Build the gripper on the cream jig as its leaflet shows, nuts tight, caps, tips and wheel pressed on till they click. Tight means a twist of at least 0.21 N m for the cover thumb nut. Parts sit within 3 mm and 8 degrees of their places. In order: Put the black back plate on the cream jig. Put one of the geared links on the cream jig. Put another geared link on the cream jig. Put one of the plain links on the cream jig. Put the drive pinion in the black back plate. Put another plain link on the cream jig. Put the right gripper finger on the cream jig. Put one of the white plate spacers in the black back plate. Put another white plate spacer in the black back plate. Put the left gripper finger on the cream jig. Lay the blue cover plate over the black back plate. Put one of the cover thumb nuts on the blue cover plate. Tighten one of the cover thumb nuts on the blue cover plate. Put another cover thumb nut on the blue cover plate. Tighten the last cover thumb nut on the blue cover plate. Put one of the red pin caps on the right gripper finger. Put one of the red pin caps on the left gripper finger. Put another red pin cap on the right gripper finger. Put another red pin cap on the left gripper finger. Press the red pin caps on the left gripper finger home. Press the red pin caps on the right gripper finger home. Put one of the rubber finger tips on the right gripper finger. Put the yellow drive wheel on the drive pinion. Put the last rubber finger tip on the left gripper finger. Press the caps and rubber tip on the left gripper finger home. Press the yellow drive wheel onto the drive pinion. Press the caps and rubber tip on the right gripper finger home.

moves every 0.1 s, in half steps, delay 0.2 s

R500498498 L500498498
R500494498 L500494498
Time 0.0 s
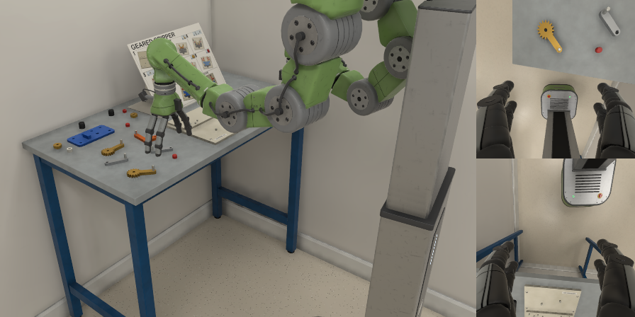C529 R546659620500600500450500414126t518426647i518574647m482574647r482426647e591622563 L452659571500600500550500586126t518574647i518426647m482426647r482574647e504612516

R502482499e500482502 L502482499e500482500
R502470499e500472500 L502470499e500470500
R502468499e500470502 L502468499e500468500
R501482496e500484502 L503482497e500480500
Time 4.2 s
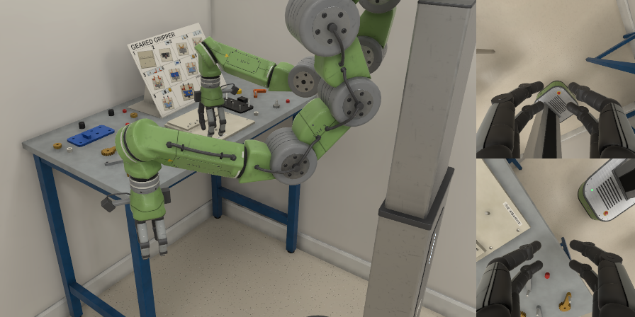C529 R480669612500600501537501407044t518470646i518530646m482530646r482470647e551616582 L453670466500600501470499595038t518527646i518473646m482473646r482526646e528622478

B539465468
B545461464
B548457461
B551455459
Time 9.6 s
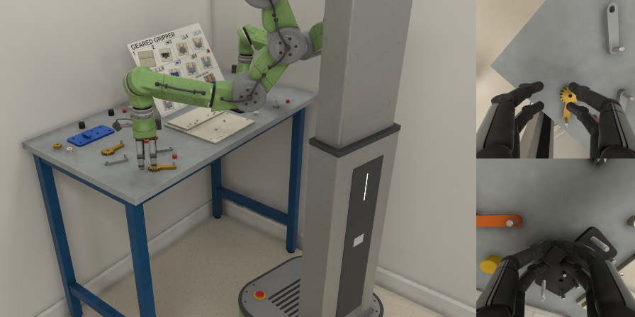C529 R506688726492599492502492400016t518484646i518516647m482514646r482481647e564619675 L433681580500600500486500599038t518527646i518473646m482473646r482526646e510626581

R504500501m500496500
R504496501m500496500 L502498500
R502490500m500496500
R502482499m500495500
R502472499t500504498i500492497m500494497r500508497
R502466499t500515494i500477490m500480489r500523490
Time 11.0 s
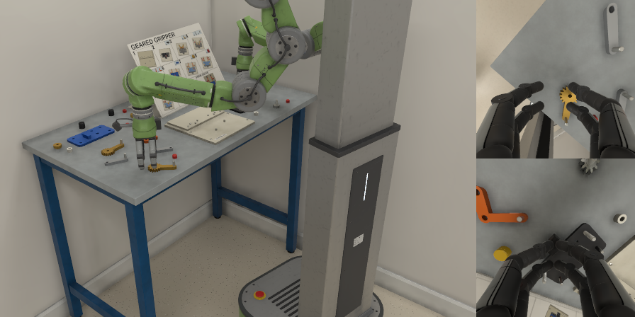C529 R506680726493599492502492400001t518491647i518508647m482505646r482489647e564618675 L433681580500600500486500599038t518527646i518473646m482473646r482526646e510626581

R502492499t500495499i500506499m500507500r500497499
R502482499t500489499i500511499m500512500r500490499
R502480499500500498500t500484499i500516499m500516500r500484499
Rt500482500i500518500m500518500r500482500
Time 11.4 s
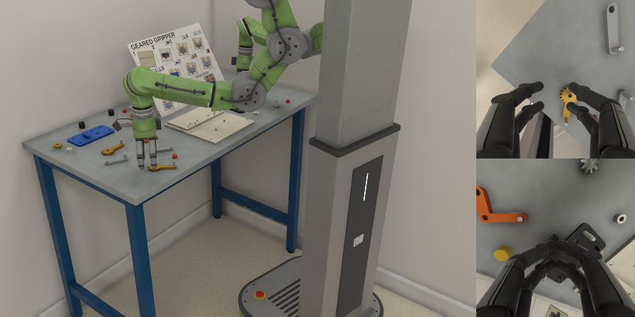C529 R506680726493599492502492400000t518493647i518508647m482507647r482492647e564618675 L433681580500600500486500599038t518527646i518473646m482473646r482526646e510626581

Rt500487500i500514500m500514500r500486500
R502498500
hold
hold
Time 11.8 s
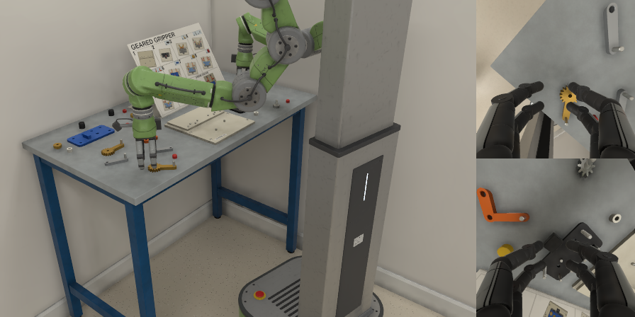C529 R506677726494600492502493400038t518472647i518527646m482526647r482474647e564617675 L433681580500600500486500599038t518527646i518473646m482473646r482526646e510626581

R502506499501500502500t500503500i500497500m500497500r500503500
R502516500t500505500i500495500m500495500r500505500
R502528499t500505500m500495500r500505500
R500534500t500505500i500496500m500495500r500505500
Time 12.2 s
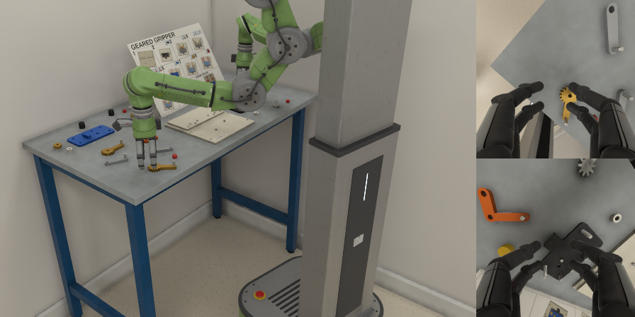C529 R506678726493600493502493400043t518471647i518530646m482529647r482471647e564617675 L433681580500600500486500599038t518527646i518473646m482473646r482526646e510626581

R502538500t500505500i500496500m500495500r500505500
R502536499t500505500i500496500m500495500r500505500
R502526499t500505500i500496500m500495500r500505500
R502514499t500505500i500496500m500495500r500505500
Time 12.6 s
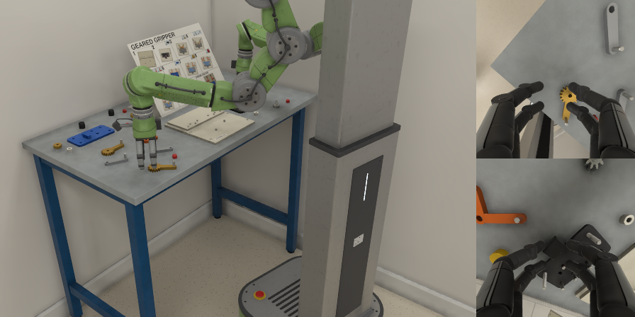C529 R506685726493599493502493400030t518478646i518524646m482523647r482477647e564618675 L433681580500600500486500599038t518527646i518473646m482473646r482526646e510626581

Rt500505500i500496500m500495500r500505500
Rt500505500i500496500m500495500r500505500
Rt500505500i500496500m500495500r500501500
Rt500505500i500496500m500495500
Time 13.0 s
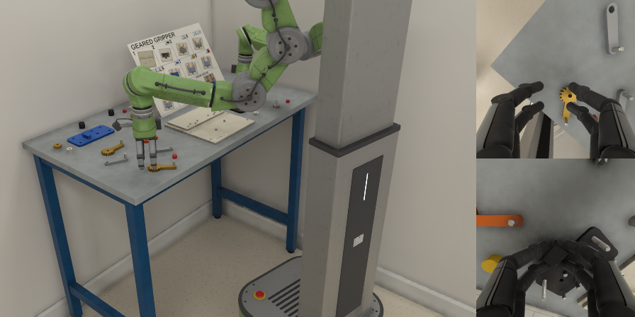C529 R506688726493599493502493400019t518484646i518519646m482518647r482483647e564619675 L433681580500600500486500599038t518527646i518473646m482473646r482526646e510626581

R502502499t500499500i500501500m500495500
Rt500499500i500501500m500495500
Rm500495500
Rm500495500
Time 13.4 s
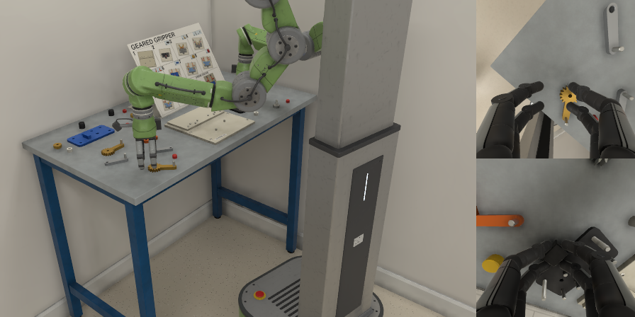C529 R506688726493599493502493400014t519487647i518517647m482512647r482483647e564619675 L433681580500600500486500599038t518527646i518473646m482473646r482526646e510626581

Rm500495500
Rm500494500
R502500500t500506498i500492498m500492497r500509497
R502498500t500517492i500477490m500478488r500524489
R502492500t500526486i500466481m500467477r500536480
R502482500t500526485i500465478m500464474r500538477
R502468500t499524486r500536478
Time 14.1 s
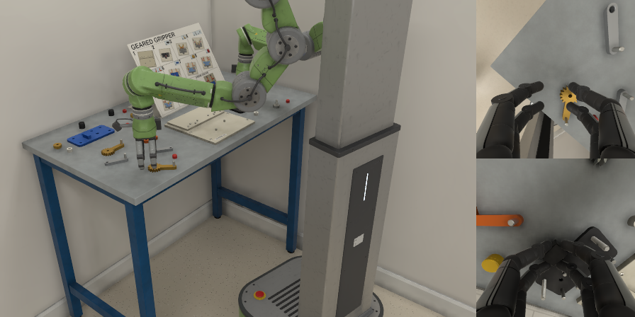C529 R506688726493599493502493400010t519489646i518514646m482507647r482485646e564619675 L433681580500600500486500599038t518527646i518473646m482473646r482526646e510626581

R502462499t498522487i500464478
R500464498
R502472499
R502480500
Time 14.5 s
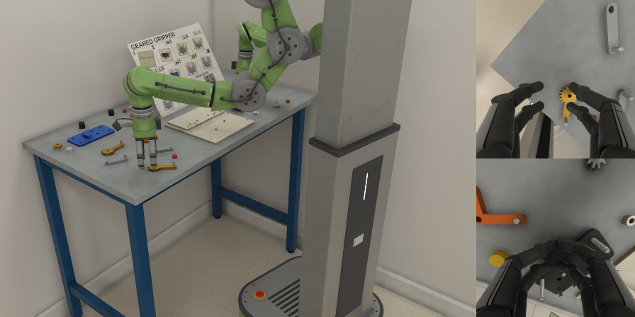C529 R506683726493600493502494400006t520492645i518514645m482506646r482486646e564619674 L433681580500600500486500599038t518527646i518473646m482473646r482526646e510626581

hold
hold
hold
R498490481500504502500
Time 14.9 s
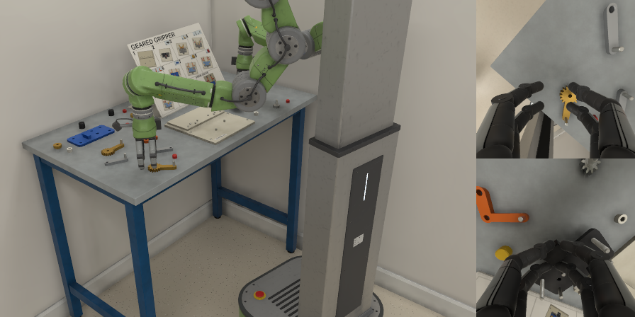C529 R506680726493600493502494400006t520492645i518514645m482506646r482486646e564618674 L433681580500600500486500599038t518527646i518473646m482473646r482526646e510626581

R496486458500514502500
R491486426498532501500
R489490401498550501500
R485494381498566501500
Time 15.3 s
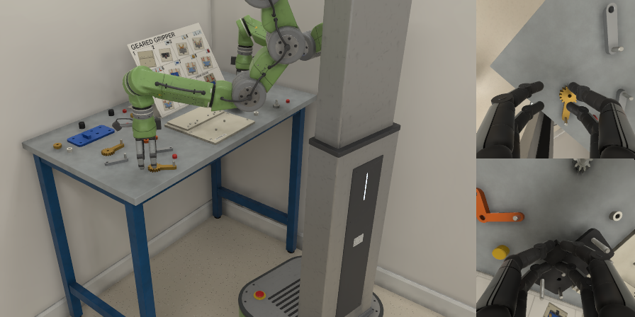C529 R506679723492600494498494400006t520492645i518514645m482506646r482486646e565619672 L433681581500600500486500599038t518527646i518473646m482473646r482526646e510626581

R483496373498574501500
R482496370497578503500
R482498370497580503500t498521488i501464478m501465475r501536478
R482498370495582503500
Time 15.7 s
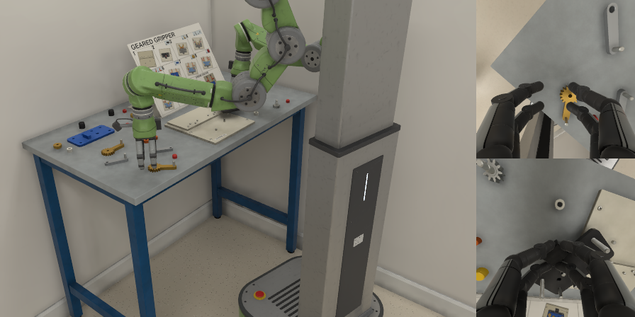C529 R502678700490599498456493410006t520492645i518514645m482506646r482486646e572625658 L433681580500600500486500599038t518527646i518473646m482473646r482526646e510626581

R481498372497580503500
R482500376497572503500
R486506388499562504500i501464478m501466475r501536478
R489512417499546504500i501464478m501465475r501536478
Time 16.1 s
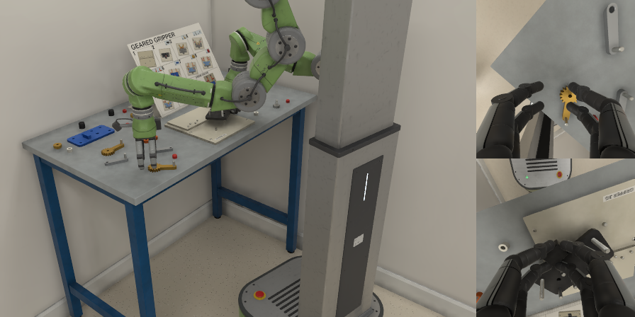C529 R497678674489599503415492448006t520492645i518514645m482506646r482486646e577629648 L433681580500600500486500599038t518527646i518473646m482473646r482526646e510626581

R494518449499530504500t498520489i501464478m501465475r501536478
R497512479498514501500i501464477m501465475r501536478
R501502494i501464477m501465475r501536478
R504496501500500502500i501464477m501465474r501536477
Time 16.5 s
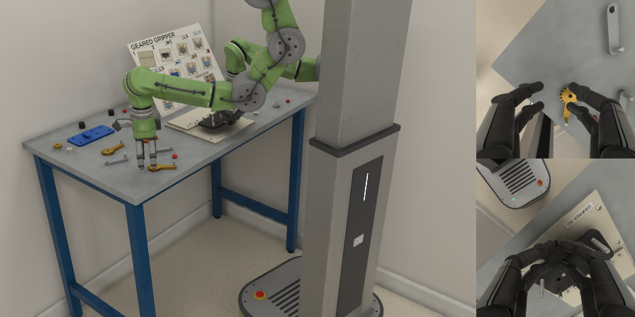C529 R495681656489599507402491480006t520492645i518514645m482506646r482486646e578630644 L433681580500600500486500599038t518527646i518473646m482473646r482526646e510626581

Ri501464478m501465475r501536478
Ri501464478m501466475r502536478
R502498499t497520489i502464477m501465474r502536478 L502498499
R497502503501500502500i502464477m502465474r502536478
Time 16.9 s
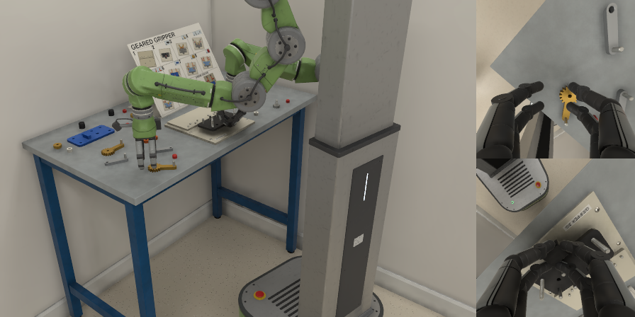C529 R494681655489599507402490482006t520492645i518514645m482506646r482486646e578630644 L433681580500600500486500599038t518527646i518473646m482473646r482526646e510626581

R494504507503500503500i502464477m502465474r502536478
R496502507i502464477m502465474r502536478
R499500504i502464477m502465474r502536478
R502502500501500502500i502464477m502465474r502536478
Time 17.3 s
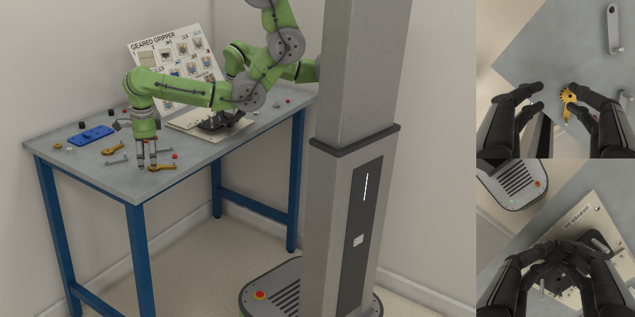C529 R494682656489599507402490482006t519492645i518514645m482506646r482486646e577631644 L433681580500600500486500599038t518527646i518473646m482473646r482526646e509626581

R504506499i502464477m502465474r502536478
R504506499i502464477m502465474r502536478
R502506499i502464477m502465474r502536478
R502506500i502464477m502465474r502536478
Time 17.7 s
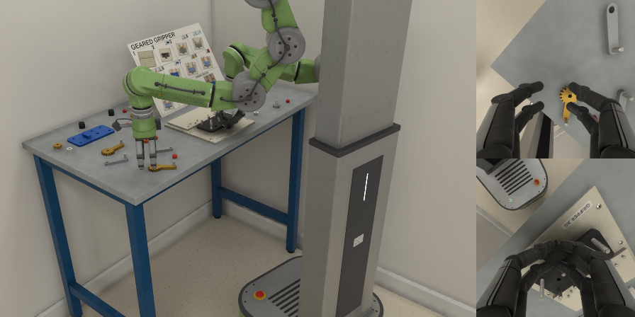C529 R493684656488599508402490482006t519492645i518514645m482506646r482486646e577631644 L433681580500600500486500599038t518527646i518473646m482473646r482526646e510626581

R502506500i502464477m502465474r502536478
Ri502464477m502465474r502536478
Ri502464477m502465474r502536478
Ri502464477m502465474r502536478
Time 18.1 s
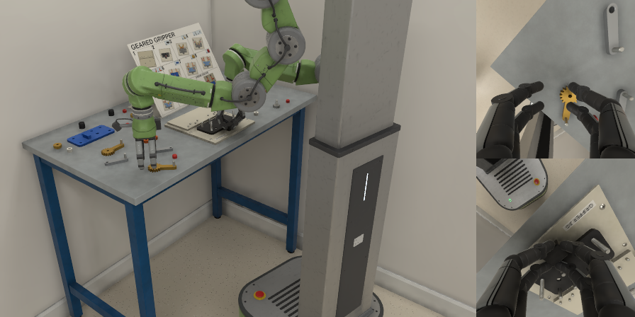C529 R493686656488599508402490482006t519492645i518514645m482506646r482486646e577631644 L433681580500600500486500599038t518527646i518473646m482473646r482526646e509626581

Ri502464477m502466474r502536478
R502500500500500500500t498515492i502471484m502473482r502528485 L500496500500498500500
Rt499505498i501489496m501490495r501510496 L483486504500490500500
R502498500t500499500i500501500m500501500r500500501 L461476509500474500500
Rt500499500i500501500m500501500r500499500 L426470515500444500500
Rt500499500i500501500m500501500r500499500 L398468521500414502500
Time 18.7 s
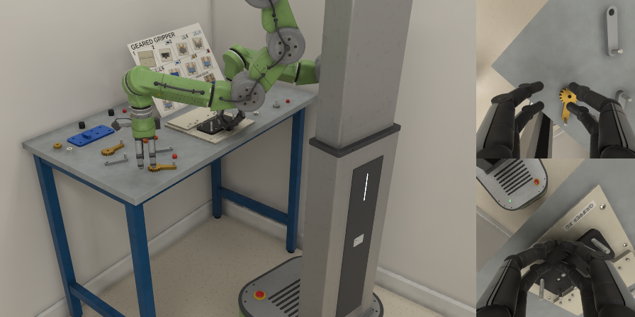C529 R493686656488599508402490482007t520491645i518514645m482506646r482485646e577631644 L431680580500600500483500599038t518527646i518473646m482473646r482526646e508626581

Rt499498499i500501499m500501499r500499499 L383466523500398502500
Rt499494500i500505500m500507500r500495500 L388466522500398502500
R502498499t499486501i500513501m500519500r500488500 L409472519500420502500
R504494499t499481501i500514501m500520500r500484500 L439478514501448502500
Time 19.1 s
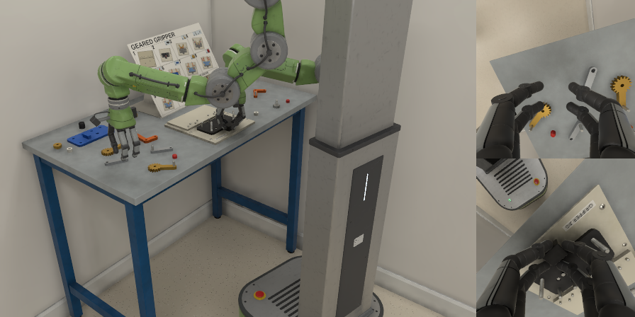C529 R493686656488599508402490482012t520489645i518517646m482508646r482483646e577631644 L412674585500600500435500576038t518527646i518473646m482473646r482526646e488623582

R506482499t499488500i500508500m500513500r500491500 L471486508501476502500
R506472501500498500500t500496500i500502500r500499500
R508462510500490500500t500501500i500498500
R512458528499478498500 L502498499500500502500
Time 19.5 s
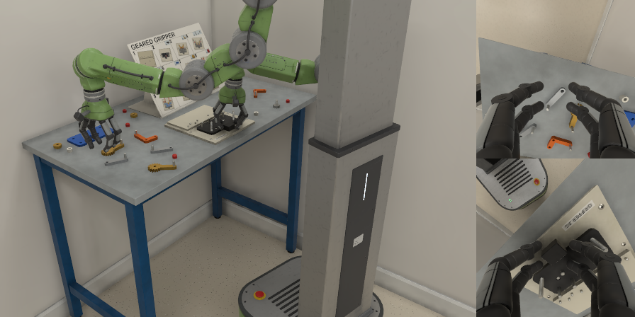C529 R493684656488599508402490482043t518471646i518530646m482527646r482469646e578631644 L397670588500600500410500543038t518527646i518473646m482473646r482526646e474618583

R525460566498452493500
R537464602498424491500
R549474623498404489500
R553482632501396488500
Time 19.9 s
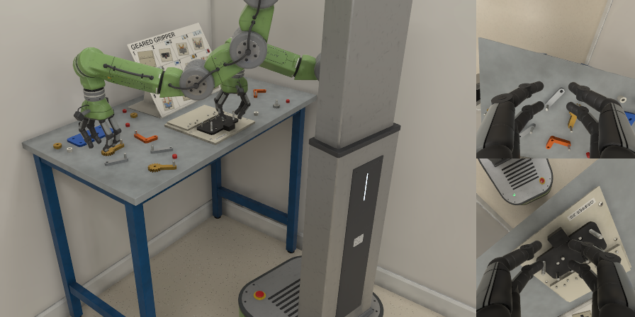C529 R496676663489599505407491465041t519471646i518528646m482528646r482472646e578629646 L397670588500600500410500543038t518527646i518473646m482473646r482526646e474618583

R553486630503398486500
R549486621505406489500
R539488596506430491500
R527492566505456495500
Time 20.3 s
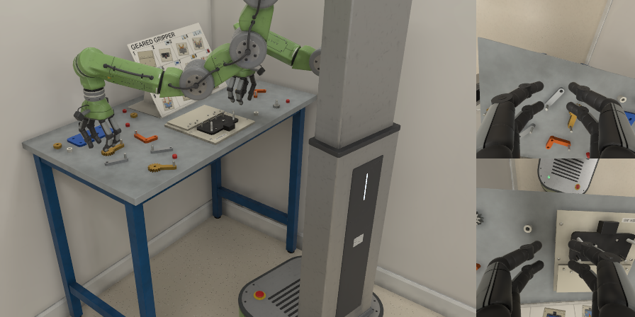C529 R506672688495600498451496413040t519471646i518528646m482528646r482472646e576625653 L397670588500600500410500543038t518527646i518473646m482473646r482526646e474618583

R516496535505478497500
R508498510502492499500
hold
hold
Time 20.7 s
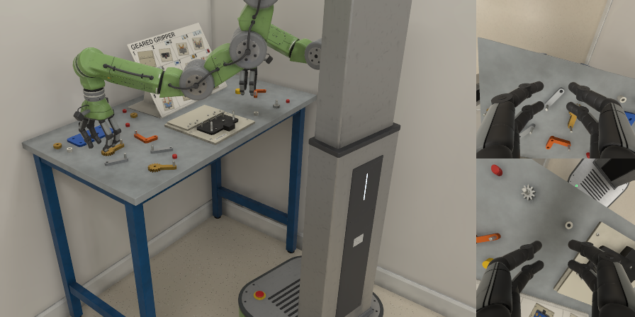C529 R512670703499600500485500401040t519471646i518528646m482528646r482472646e574622658 L397670588500600500410500543038t518527646i518473646m482473646r482526646e474618583

R504500501 B500500499
B500500489
B500500472
B501500454
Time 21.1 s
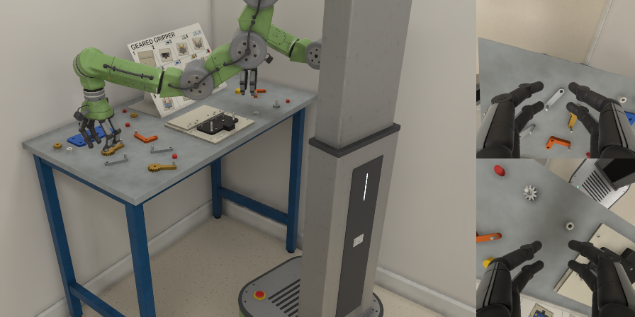C529 R512670703499600500486500401040t519471646i518528646m482528646r482472646e574621658 L397670588500600500410500543038t518527646i518473646m482473646r482526646e474618583

B501500444
B501499442
B500499450
B500500465
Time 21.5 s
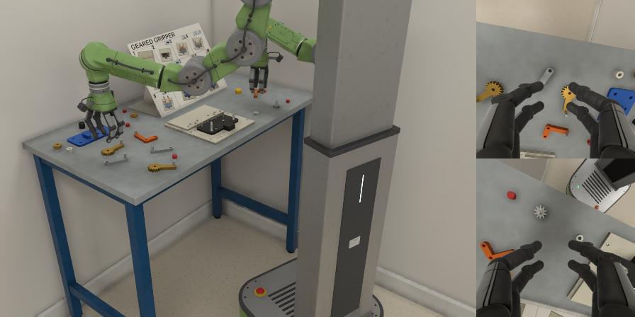C529 R524670709500600500475500403040t519471646i518528646m482528646r482472646e581621657 L397670607500600500415500553038t518527646i518473646m482473646r482526646e473618594

hold
hold
hold
hold
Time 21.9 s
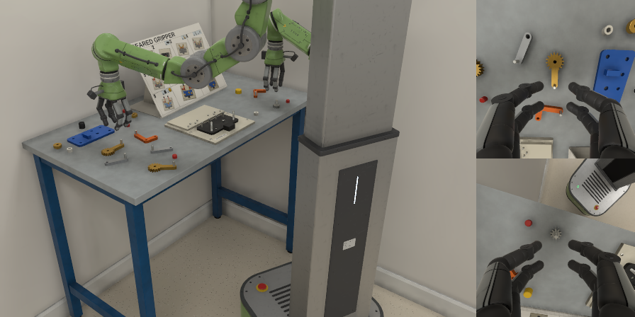C529 R537671714499600500464500407040t519471646i518528646m482528646r482472646e587622656 L400670626499600499421500562038t518527646i518473646m482473646r482526646e474618605

hold
hold
hold
hold
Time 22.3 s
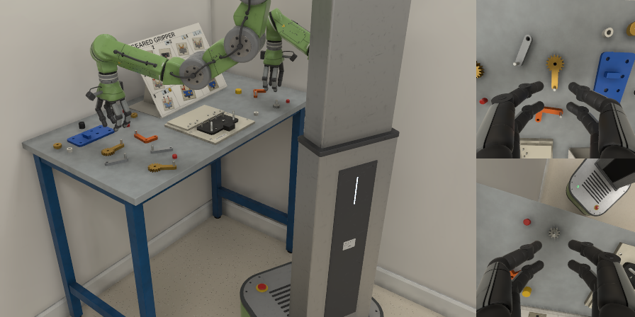C529 R536670713500600500465500406040t519471646i518528646m482528646r482472646e587621656 L399670625500600500421500561038t518527646i518473646m482473646r482526646e473618604

hold
R500516498t500502500i500497500m500497500r500503500 L500520498
R500534500t500504500i500496500m500496500r500505500 L500542498
R498544500 L501554496
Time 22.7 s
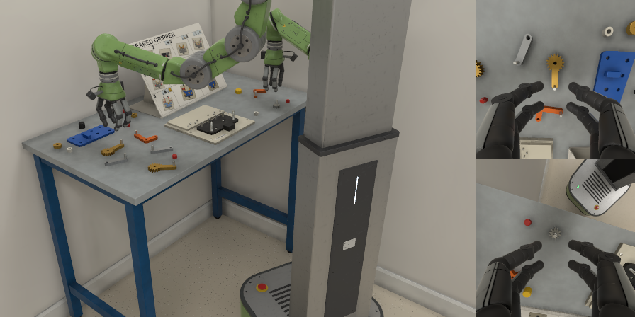C529 R537670713500600500465500406040t519471646i518528646m482528646r482472646e587621656 L399670625499600500421500561038t518527646i518473646m482473646r482526646e474618604

R498540501500500500500t500501500i500497499m500497499 L501546496500498500500
R500526500t500510497i500484495m500485495r500515495 L502528499
Rt500501500i500497500m500497500r500503500
Rt500509498i500488497m500488497r500513496 L502498499
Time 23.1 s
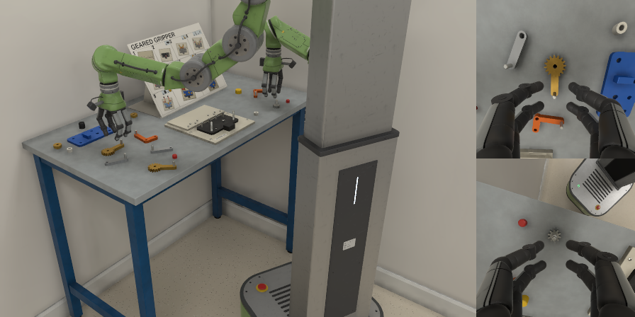C529 R536678714500600500465500406033t519475646i518524646m482524646r482476646e587624656 L399680625500600500421500561038t518527646i518473646m482473646r482526646e473620604

Rt500496502i500508503m500507503r500493503
Rr500492502 L502500499t500497500i500502500m500502500r500498500
L504512499t500495500i500504500m500504500r500496500
L506528499t500495500i500504500m500504500r500496500
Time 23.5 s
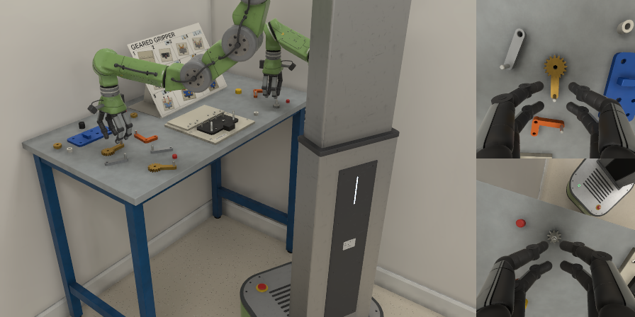C529 R536680714500600500465500406017t519482645i518515644m482515644r482486644e587624656 L399681625500600500420500561038t518527646i518473646m482473646r482526646e474620604

L509536498t500495500i500504500m500504500r500496500
L504534499t500495500i500504500m500504500r500496500
L504524499t500495500i500504500m500504500r500496500
L502512499t500495500i500504500m500504500r500496500
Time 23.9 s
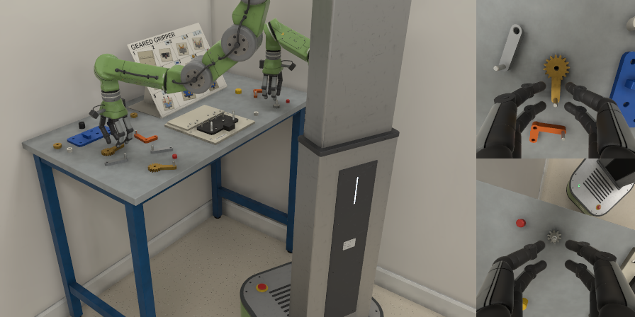C529 R536680714500600500465500406031t519477647i518523647m482523647r482477646e587624656 L400686625500600500420500561028t518521646i518477646m482477646r482522646e474621604

Lt500495500i500504500m500504500r500496500
Lt500495500i500504500m500504500r500496500
Lt500501500i500504500m500504500r500496500
Lt500501500i500504500m500504500r500496500
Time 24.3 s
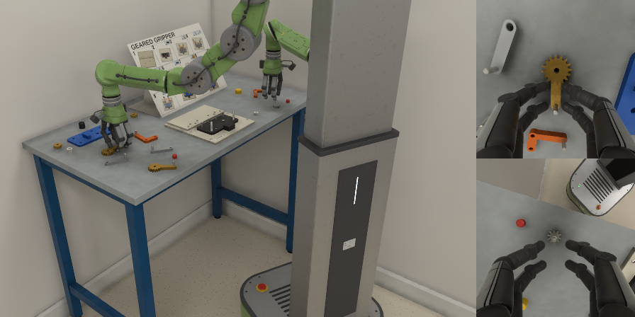C529 R536680714500600500465500406031t519477647i518523647m482523647r482477646e587624656 L400690625500600500420500561017t518515647i518482646m482482646r482518646e474622604

Li500499500m500505500r500496500
Li500499500m500502500r500501500
Lt500489496i500515494m500514494r500486494
Lt500479490i500529485m500528485r500472485
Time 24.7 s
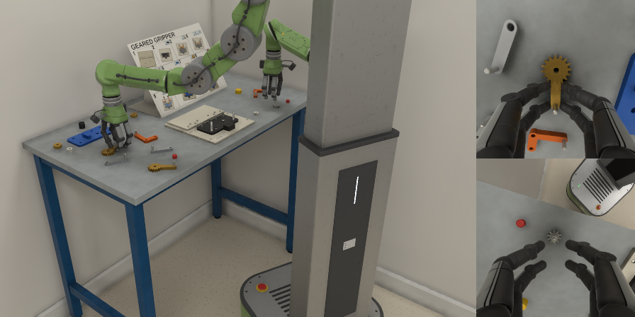C529 R536680714500600500465500406031t519477647i518523647m482523647r482477646e587624656 L400690624500600500420500561015t518516647i518484647m482485647r482514647e474622604

Lt500473485i500537478m500537477r500462477
Lr500464477
Lt500475486m500535478
Lr500465478
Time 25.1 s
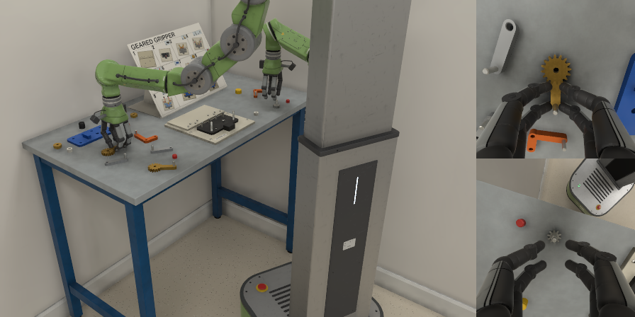C529 R536680714500600500465500406031t519477647i518523647m482523647r482477646e587624656 L400690625500600500420500561009t519512646i518487645m482488645r482512645e474622604

Lt500481490i500528485m500528484r500472484
Lt500483492i500525487m500525487r500474487
hold
L502494499i500526487
L502488499
L502480500
L502470500
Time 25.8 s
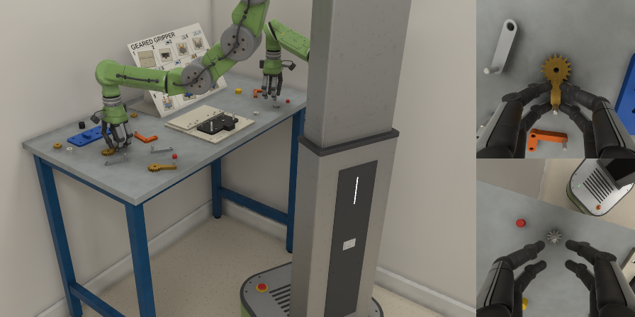C529 R536680714500600500465500406031t519477647i518523647m482523647r482477646e587624656 L400690624500600500420500561010t519513646i518487645m482488646r482513646e474622604

L502464499
L500464498t500481491i500527486m500527486r500472485
L502472499t500478489i500531483m500530483r500469482
L502482500t500476487i500534480m500534480r500466479
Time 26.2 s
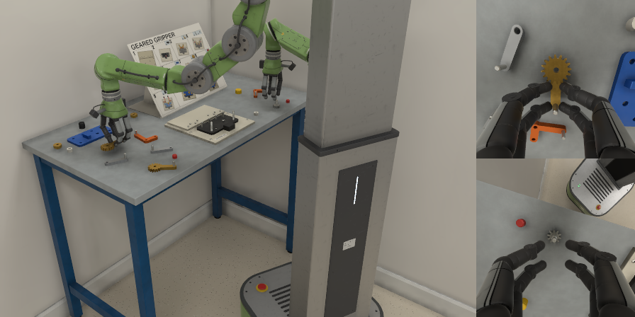C529 R536680714500600500465500406031t519477647i518523647m482523647r482477646e587624656 L400684624500600500420500561010t519513646i518487646m482488646r482513646e475621604

Lt500475486i500536478m500535478r500464478
hold
hold
L515484506500492500500
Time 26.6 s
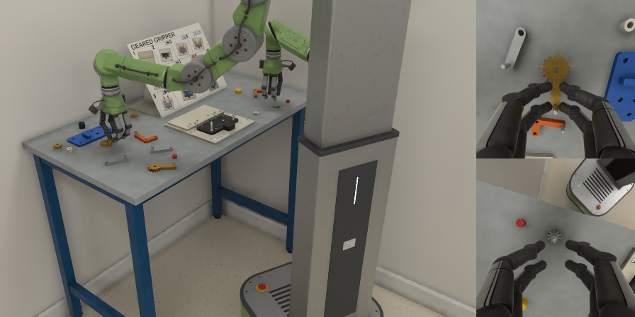C529 R536680714500600500465500406031t519477647i518523647m482523647r482477646e587624656 L400682625500600500420500561009t519512646i518487645m482488645r482512646e474620604

L531470516500478502500
L561470537500454502500
L589480558500430500500
L608490571500408500500
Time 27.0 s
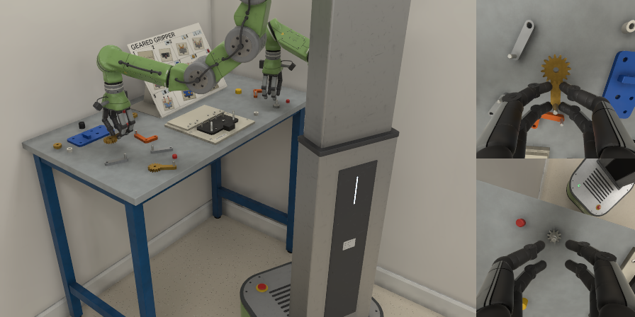C529 R535680714500600500465500406031t519477647i518523647m482523647r482477646e587624656 L403678627499600500414499552009t519512646i518487645m482488645r482512646e477621604

L615494577500396500500
L619500578500390498500
L617500578501390496500
L616500575499390496500
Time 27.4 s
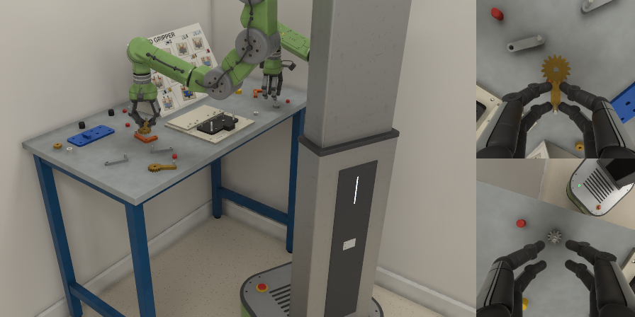C529 R536680714500600500465500406031t519477647i518523647m482523647r482477646e587624656 L425676641498600499401498488009t519512646i518487645m482488645r482512646e491627605

L616500575499392498500
L612502574500400498500
L603502568500412498500
L582506553501434496500
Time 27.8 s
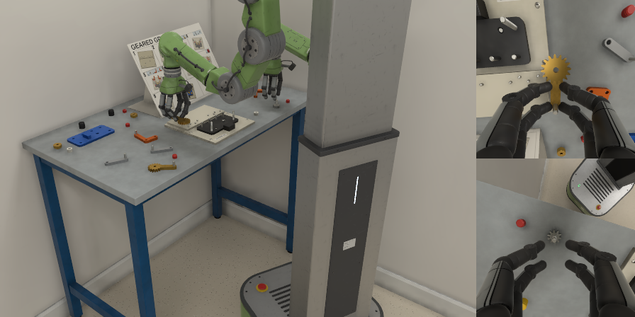C529 R536680714500600500465500406031t519477647i518523647m482523647r482477646e587624656 L449677657500600498437499422009t519512646i518487645m482488645r482512646e502630605

L555508536503458497500
L529506517502478499500
L511502505
hold
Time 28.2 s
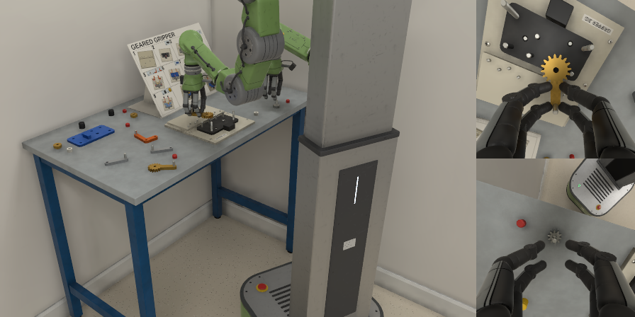C529 R536680714500600500465500406031t519477647i518523647m482523647r482477646e587624656 L464678667501600499474500403009t519512646i518487645m482488645r482512646e506632605

hold
L502502500500500498500
L502508500
L502510500
